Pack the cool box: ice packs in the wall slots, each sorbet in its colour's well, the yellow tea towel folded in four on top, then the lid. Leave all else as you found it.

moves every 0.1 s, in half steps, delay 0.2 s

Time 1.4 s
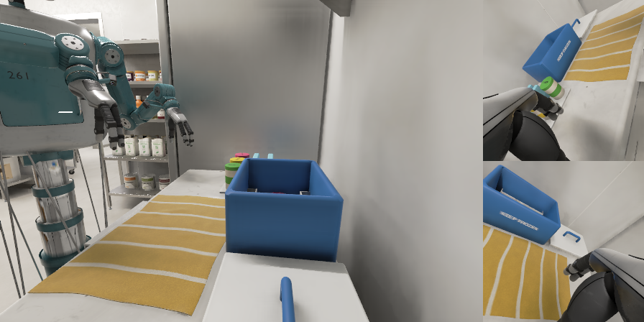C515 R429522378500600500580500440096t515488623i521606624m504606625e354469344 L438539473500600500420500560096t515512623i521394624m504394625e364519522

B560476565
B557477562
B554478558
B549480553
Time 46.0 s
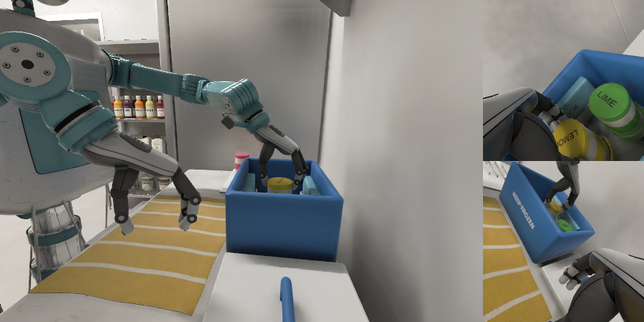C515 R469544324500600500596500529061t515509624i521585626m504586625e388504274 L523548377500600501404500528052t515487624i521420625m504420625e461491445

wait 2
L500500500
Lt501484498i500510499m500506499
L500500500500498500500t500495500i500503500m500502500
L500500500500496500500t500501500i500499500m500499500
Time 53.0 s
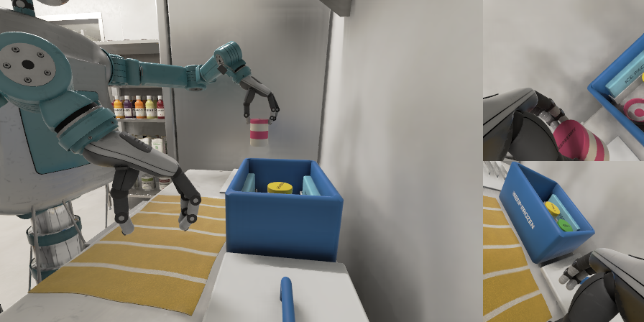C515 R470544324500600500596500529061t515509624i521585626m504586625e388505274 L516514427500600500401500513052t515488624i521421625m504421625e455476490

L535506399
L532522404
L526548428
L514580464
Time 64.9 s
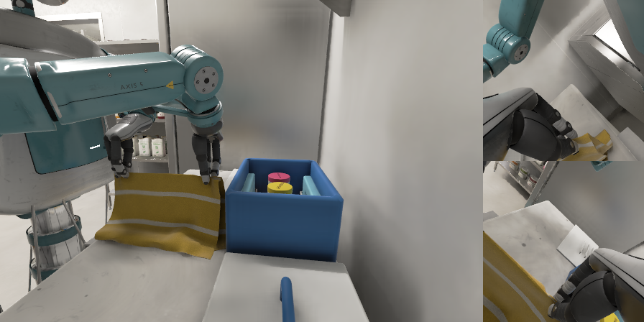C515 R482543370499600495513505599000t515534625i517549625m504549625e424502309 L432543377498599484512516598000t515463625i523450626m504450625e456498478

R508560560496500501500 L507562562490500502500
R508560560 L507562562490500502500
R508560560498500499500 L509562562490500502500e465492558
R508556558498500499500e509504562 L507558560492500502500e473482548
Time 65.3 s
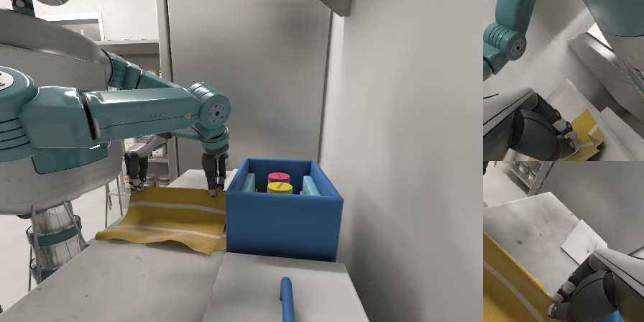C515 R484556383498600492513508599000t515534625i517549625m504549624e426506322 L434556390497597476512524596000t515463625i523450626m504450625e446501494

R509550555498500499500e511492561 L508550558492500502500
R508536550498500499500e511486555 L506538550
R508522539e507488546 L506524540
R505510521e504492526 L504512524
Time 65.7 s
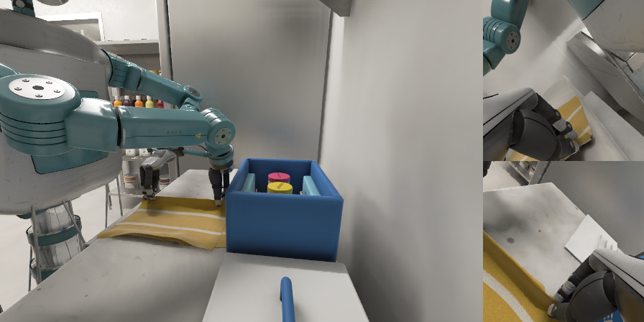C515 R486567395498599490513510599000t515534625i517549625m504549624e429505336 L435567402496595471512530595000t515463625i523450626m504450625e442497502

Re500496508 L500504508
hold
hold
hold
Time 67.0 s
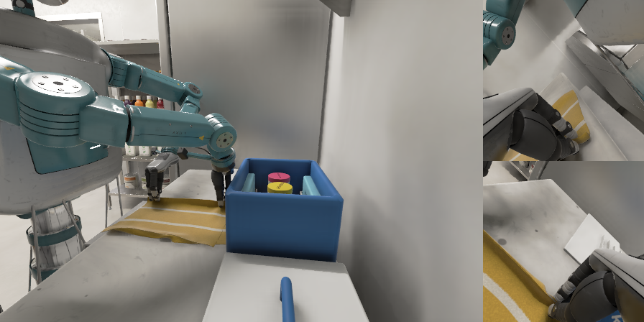C515 R486568397499599490513510599000t515534625i517549625m504549624e429504339 L436569405496596471512529595000t515463625i523450626m504450625e442494503

R501496512t501497499i503510501m500514501e504488509 L501496512t500504499i500487502m499486501
R502492518t500481500i502529501m500525501e506484515 L500492518t500522499i500476501m500474501e497480511
R503486522t499476500i501531500m500527501 L503484520t500527500i500472500m500471500e488482519
R503478522500502500500 L505480519t500522500i498482499m500481499e481490523
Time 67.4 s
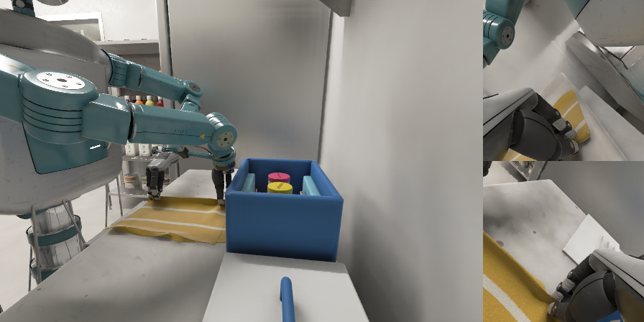C515 R487568400499599490513510599014t516531624i520559626m504562625e430502342 L436568407496596471512529595014t515467624i522440627m504437626e442491505

R501468514500510500500i501510499m500511500 L510482514502492501500i499488499m500491499e481496521
R499462502502520500500t500497500 L514486505505484503500i499494499
R498454492501528498500 L523486501505474503500t500501500
R492452485501534498500 L527484502507468502500
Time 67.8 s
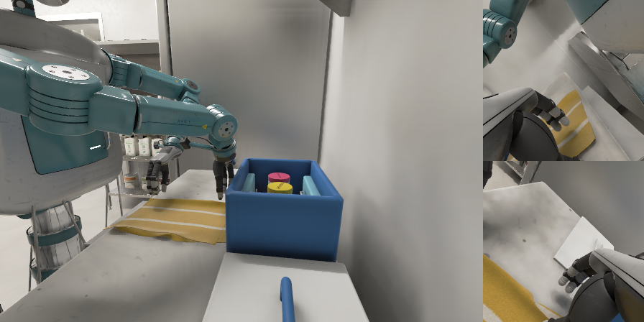C515 R487561403499600490521510597055t515512624i521582625m504581626e431500339 L438564410497596472506528596055t515489624i521419626m504418625e438490509

R481466472504538499500 L532482503507466504500
R471484456504540499500 L533480502507464504500
R468494446504540499500 L533480500507464504500
R466498445504538499500 L532480503507464504500
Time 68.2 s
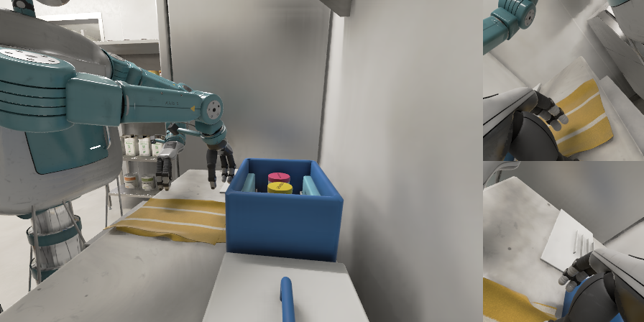C515 R483554397498600492547507588056t515511624i521582625m504582626e430498323 L444560411500597477482523596056t515489624i521418625m504418625e432495512

R463500443502538500500 L532482503507464502500
R463500441502538500500 L531482501507464502500
R463500441502540500500 L529484499507466504500
R463500443502540500500 L531488499507466504500
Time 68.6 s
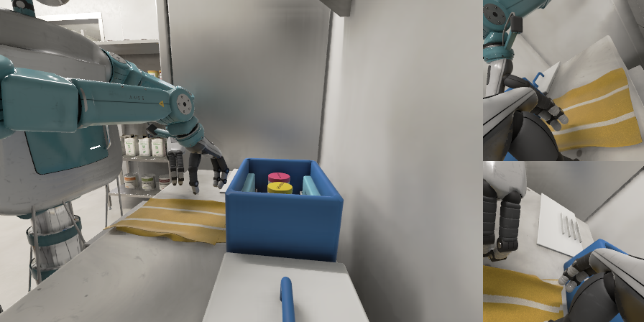C515 R476554385498600495570505571055t515511624i521582625m504582626e424500306 L451556411503598483456517588056t515489625i521418625m504418625e431498512

R463502443502538500500 L533494498507464504500
R463502443501538498500 L533498494507464504500
R464502445501538498500 L530506487509466504500
R463506449502538500500 L519512479509466504500
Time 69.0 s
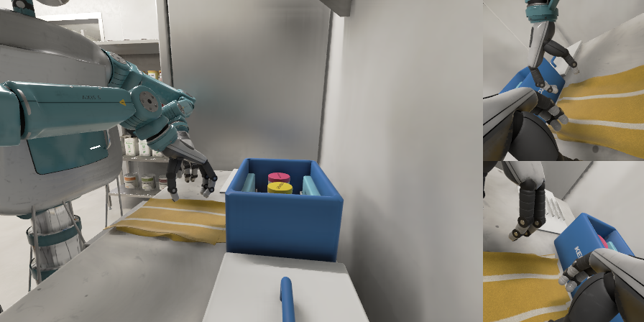C515 R468554372499600497588502548055t515511624i521582625m504582626e415503295 L458555411503599489434510574056t515489625i521418625m504418625e434502508

R460516462502538500500 L510514475509466502500
R459526477502538500500 L504514472507466502500e525538440
R465528492502530500500 L499514471507466504500
R475524500500520498500 L499514469507468504500
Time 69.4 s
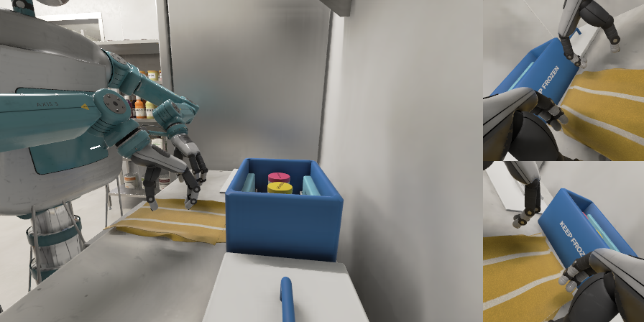C515 R459557364500600500598500521055t515511624i521582625m504582626e408508290 L461557406502600495417504555056t515489625i521418625m504418625e440510496

R486514501500510500500 L498512474507474502500
R494504501500504500500 L498508482504482501500
L498506490502490500500
hold
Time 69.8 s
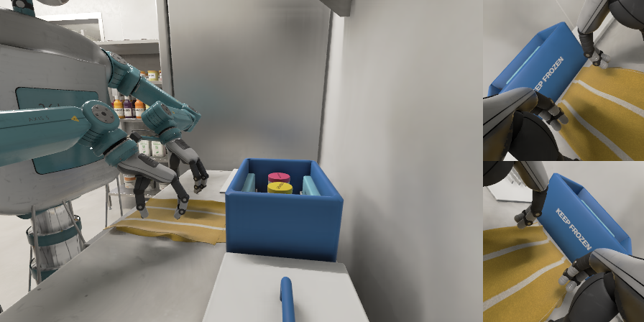C515 R456560364500600500599500511055t515511624i521582625m504582626e406512291 L461560401500600500408500538056t515489625i521418625m504418625e443517484

L500500500
hold
R502502501 L500502500
R505516505 L504514501500502500500
R506532509500502500500 L508530500500506502500
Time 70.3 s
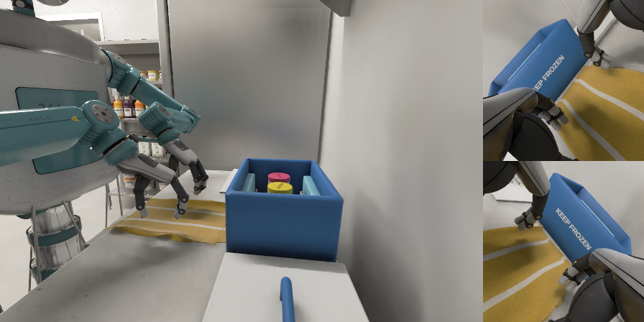C515 R456560364500600500599500511055t515511624i521582625m504582626e406512291 L461560401500600500407500537056t515489625i521418625m504418625e443518483

R507540511 L510540500
R504542509500502502500 L508540500500504500500
R503538503 L504536499
R500530500e499506504 L500530500
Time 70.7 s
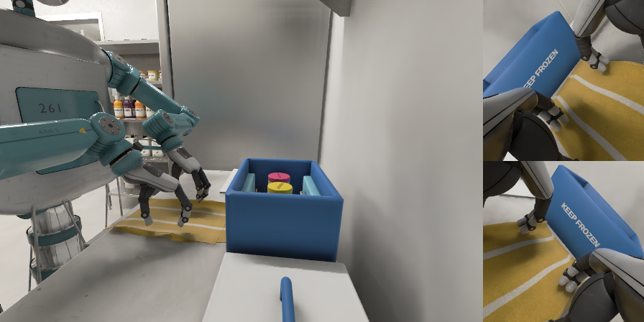C515 R457568366500600500599500510055t515511624i521582625m504582626e406516295 L462568401500600500408499540056t515489625i521418625m504418625e441519484

R500516500 L500516500
hold
hold
Rm501501500 Lm500499500
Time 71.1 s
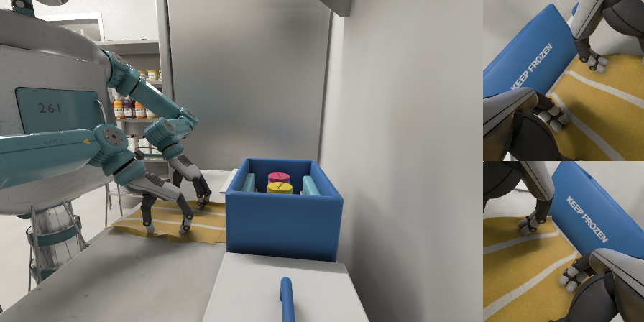C515 R457571366500600500600500510056t514511624i521582625m504581625e406516295 L463571401500600500408500540056t515489624i521418625m504418625e440520484

Rt501507500i500495500m501495500 Lt500494500i500505500m500505500
Rt501506500
Ri500495500 Li500505500
Rt500505500i500495500m500496500 Lt500495500i500505500m500505500
R500504498m500496500 Li500505500
Ri500495500m500496500 Lt500496500i500505500m500505500
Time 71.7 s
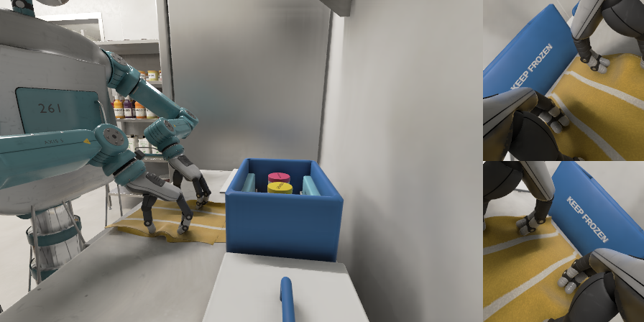C515 R457571366500600500600500510048t515514624i521577625m505577625e406516295 L463571400500600500408500540048t515485625i521422625m504423625e440520484

R500506498t500505500i500496500m500496500 Lt500495500i500505500m500504500
Ri500496500m500496500 Li500505500m500504500
Rt501505500i500496500m500496500 Lt500495500i500505500m500504500
Rt501505500i500496500m500496500 Lt500495500i500505500m500504500
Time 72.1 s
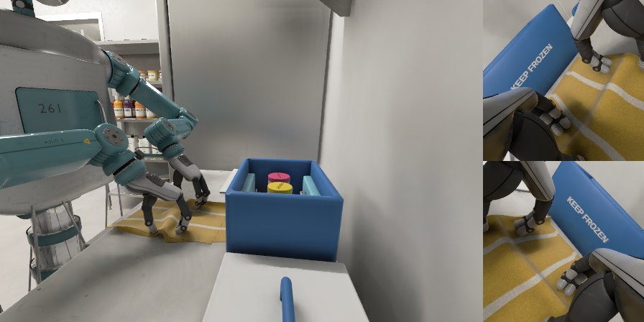C515 R457571366500600501599500510040t515517624i521572625m505573625e406516295 L463571400500600500408500540039t515482625i521427625m504428625e440520484

Rt501505500i500496500m500496500 Lt500494500i500505500m500504500
Rt500505500i500496500m499496500 Lt500494500i500506500m500504500
Rt500505500i500496500m499496500 Lt501494500i500506500m500504500
Rt500505500i500496500m500496500 Lt501494500i500506500m500505501
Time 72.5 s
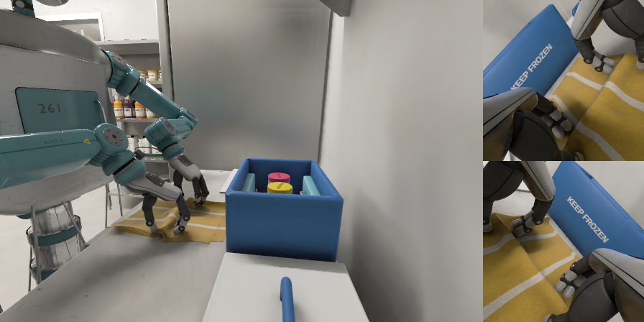C515 R457571366499600501599501510032t515520624i521567625m505568625e406516295 L463571400500600500408500540030t515478625i521432626m504433625e440520484

Rt500506500i500495500m500496500 Lt500494499i500506499m500505500
Rt500506500i500495500m500496501 Lt500494500i500507500m500505500
Rt501506500i500495500m500496501 Lt500494500i500506500m500506500
Rt501506500i500495500m500495500 Li500506500m500505500
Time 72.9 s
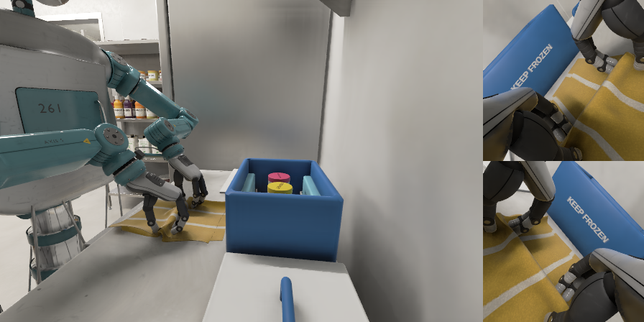C515 R457571366499600501599501510024t515524625i521562625m504563625e406516295 L463571400500600500408500540018t515472625i521439625m504439625e440520484

R500506498t501506500i500495500m500494500 Lt500494500i500507500m500505500
Rt500506500i500494500m500495500 Lt500494500i500507500m500506500
Rt500507500i500494500m500495500 Lt500493500i500508499
Rt500507500i499494500m500494500 L499506502t500492499i499508497m500506499
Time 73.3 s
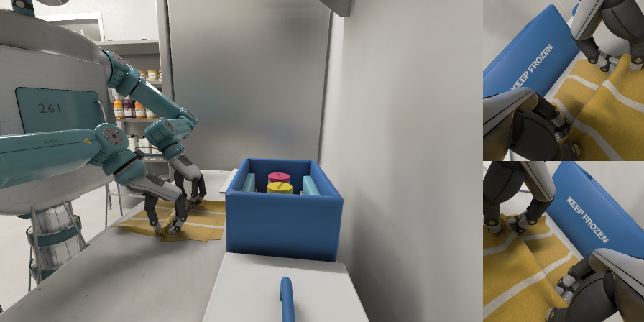C515 R457571366499600501599500510013t515529625i522556626m504557626e406516295 L463571400500600500408500540007t515467625i522445627m504445626e440520484

Rt500508500i499493499m500494500 Lt501493498i499506498m500503499
Rt500505499i500493498m500494499 Lt501486495i498510496m500505497
Rt500506499i500496499m500498499 Lt502480493i498514495m501507497
R499506496t501513496i499493498m500496498 Lt502478492i498515494m501507496
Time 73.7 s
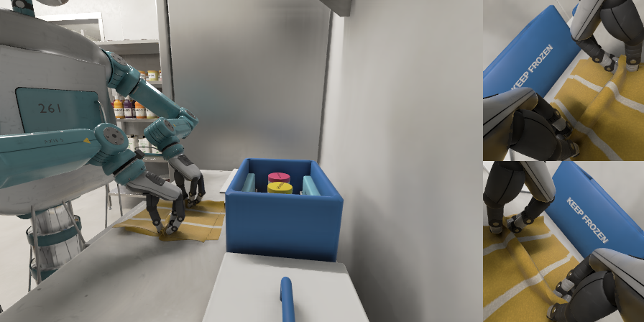C515 R457571366500600501599500510004t515533626i521551626m504552626e406516295 L463571400500600500408500540002t515465625i521449626m504447626e440520484

Rt502520494i498490496m501494497
Rt502524492i498486494m501493496
hold
hold
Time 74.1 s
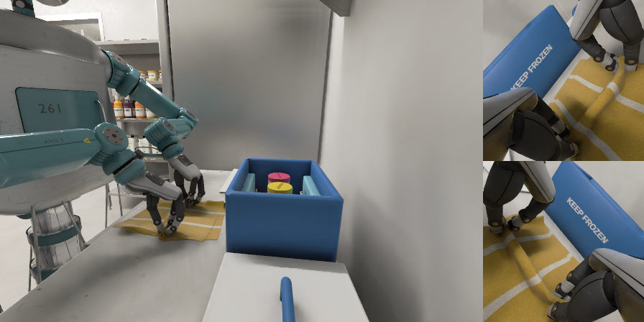C515 R457571366500600501599500510001t515535625i521550626m505552626e406516295 L462571400500600500408500540001t513465625i517450625m505448625e440520484

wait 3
R501480496 L503478503
R505448495498500499500 L505448503
R509420496 L511418502500498498500
R511404495500500498500e525456492 L513404501e530464495
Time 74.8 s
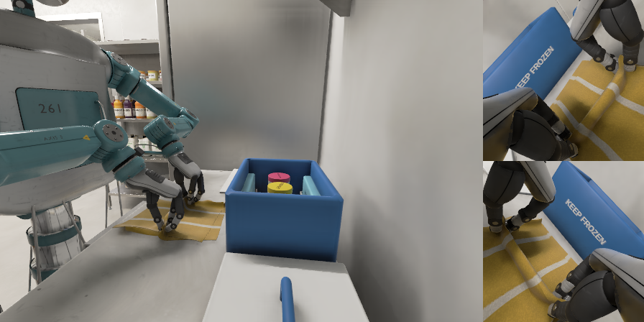C515 R458566366500600500599500510001t515535625i521551626m505552626e407515294 L463566400500600500408500540001t513465625i517450625m505449625e442519484

R519398495500498498500e529448493 L519398502500498498500e533456492
R530398495500498498500e531446499 L529400501e533454492
R542402496e534448504 L542404502501498498500e533452490
R555406497500500498500e535446510 L554406503
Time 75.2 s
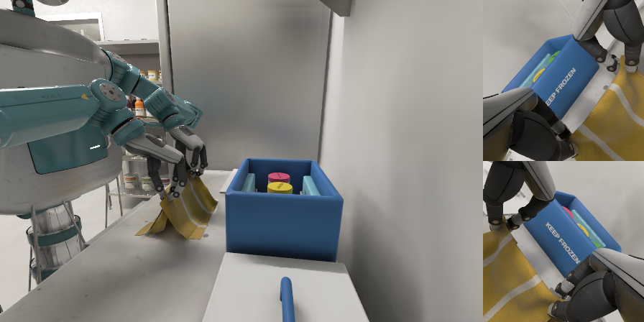C515 R462545366502600501599498511001t515535625i521551626m505552626e413505293 L467545400501600499408502539001t513465625i517450625m505449625e448511483

R565410496500498498500 L565408503500498498500
R573414495500498498500 L572412501499498496500
R582424492499500496500 L582424498499500496500
R590438490501500494500 L592440498499500494500
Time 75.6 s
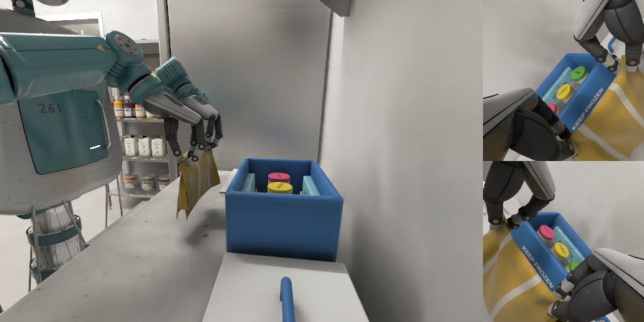C515 R475526366503600501599497512001t515535625i521551626m505552626e420494297 L480525400503600499407504538001t513465625i517450625m505449625e454500480

R600462488502500489500 L600464496496498491500
R605486484502500483500 L605486493494498485500
R605508483502500481500e512500524 L607510490494500483500e503500489
R603524483502500481500e513506528 L604524489494500483500e502506485
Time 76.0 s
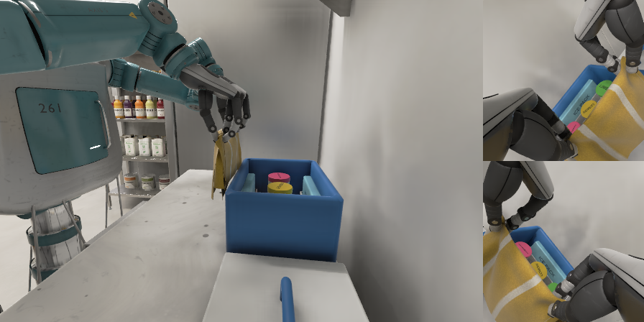C515 R496517364510599502599490512001t515535625i521551626m505552626e425489303 L501517398509599496408510537001t513465625i517450625m505449625e457496477

R593538483502500483500 L595538491494500483500e500516484
R579550487501500485500 L581552495494500485500
R567560488501500485500 L569562495494500485500
R559566490501500485500 L559566496495500487500
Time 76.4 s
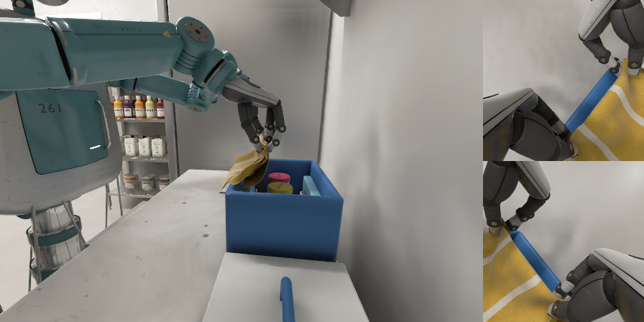C515 R516524361521598503597479512001t515535625i521551626m505552626e428492309 L521524396519598492409521537001t513465625i517450625m505449625e457498473

R549564490501500487500 L549566496497500488500
R539558490501500487500 L541560498497500488500
R531550492 L533552498
R523542494501500494500 L525542500499500494500
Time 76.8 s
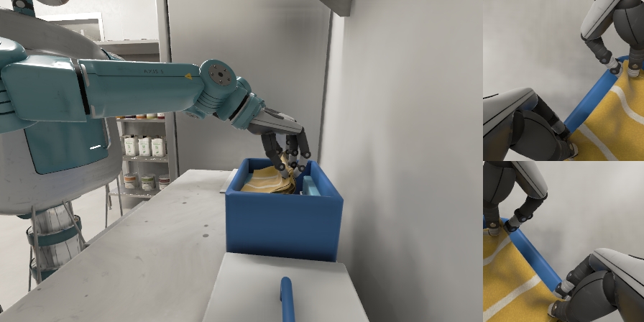C515 R527537360529596504595471512001t515535625i521551626m505552626e428498316 L532537394527596489412529536000t513465625i517450625m505449625e456504469

R513524495 L515524501
hold
hold
hold
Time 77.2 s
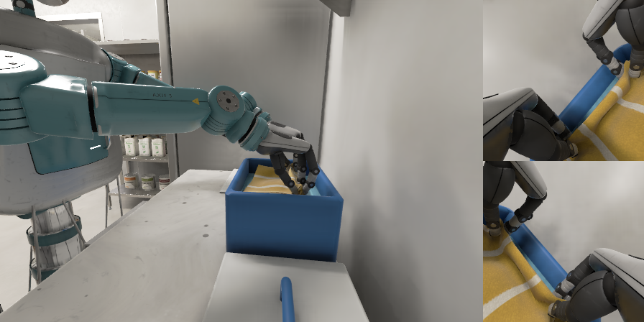C515 R531543359532595504594468512001t515535625i521551626m505552626e428500320 L535542394529595488412532536000t513465625i517450625m505449625e455507466

R505500497t502518493i499489495m500495497 L505502503t504482494i503511496m500503499
R507500496t501507497i500501499m499504499 L507502502t503499498i504496500m499488501
R509496496t500494499i499513500m499513500 L508500500t502519500i502472502m499478501
R508492498t500488500i499517500m500516500 L508494500t501526500i501464501m500474501
R508482500t500486500i499517499m500514500 L508482498t500525500i500471498m500482500
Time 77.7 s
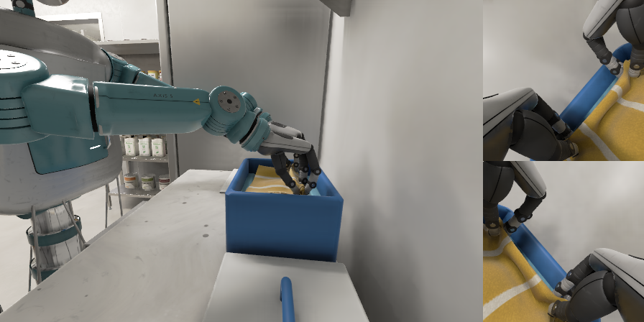C515 R532543359532595504594468512002t515536624i522553626m504555625e429500321 L536543394530595488412532536004t515465625i521449626m504443626e455506466

R506472501t500492500i500509500m500507500 L508470498t500513499m500487499
R504456499500502500500i500503500m500502500 L504456499501502504500e513470501
R498448492500506500500 L497444503504506507500t500501500i500499500e516458506
R487454464500508500500i500499500 L479438522507510513500m500498500
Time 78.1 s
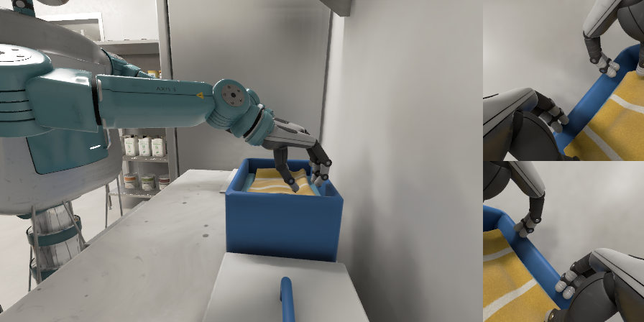C515 R533538359532595504594468512031t515524624i521570625m504570625e430497321 L538538394529595489412531536058t515490625i521416625m504419626e457503465

R475466432500510502500t500501500e481488432 L460444545510514516500
R468486411500510502500e472496420 L443458561511514518500
R465498408500508502500e464504422 L433470570511514518500
R465506406500508502500e460508428 L427480573511512518500
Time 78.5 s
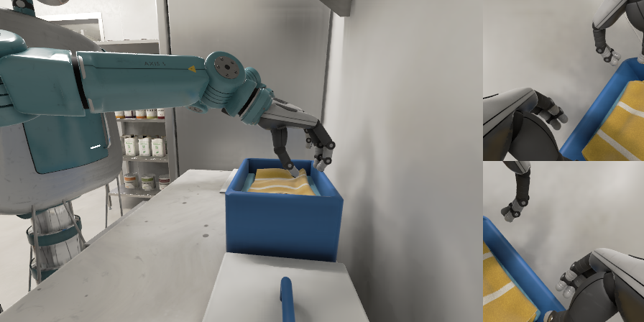C515 R530529349532595502595468506030t515524624i521569626m504570625e426494309 L532526400520598492413521545061t515491625i521415626m504416625e458495475

R466504403500510502500e459504432 L427480573509512518500
R466506403500510502500e456502437 L430480575509512518500
R466508405499508502500e455502443 L430482575511514518500
R467516407499508502500e455502449 L429480573511514518500
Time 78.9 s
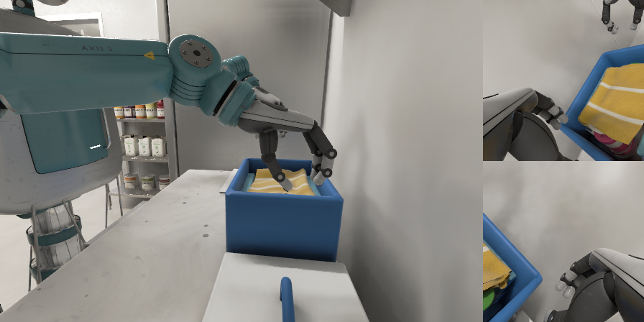C515 R522530328531595500595469499030t515525624i521569625m504570625e417495294 L516521416507600498416507554061t515491625i521415626m504416625e452491491

R470528411500510502500e459506459 L433482570511512518500
R479552425500510500500 L446486557508510515500
R491570445500510500500 L462490540505506511500
R498568467500508502500 L481496521
